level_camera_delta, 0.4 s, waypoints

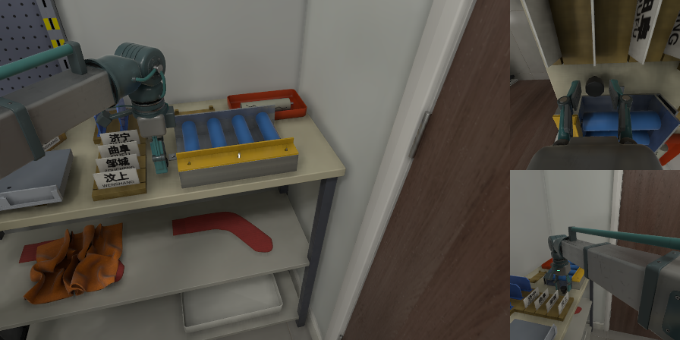R -211 492 613, 0 100 0, -24 0 97, 48. Base. Camera 522, 1 65 76, 100 -1 0

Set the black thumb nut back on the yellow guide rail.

R500500500500501500472 B500500500
